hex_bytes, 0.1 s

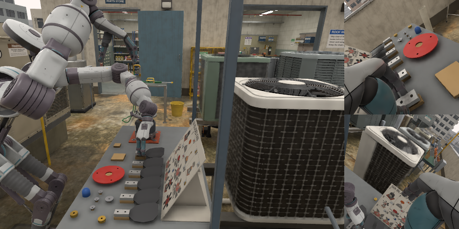R -238 74 1001, 0 100 0, 99 0 10, 119, tips 21 -14 152, 30 130 154, 6 130 155. L -157 590 1125, 0 100 0, 2 0 100, 18, tips 22 -40 153, 33 -78 154, 9 -78 154. Base. Camera 637, 1 31 95, 100 -2 0

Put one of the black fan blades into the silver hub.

8008008008008008000008008008008008008008008008008148947027F28028B9F87800800800800800800800800800800800800
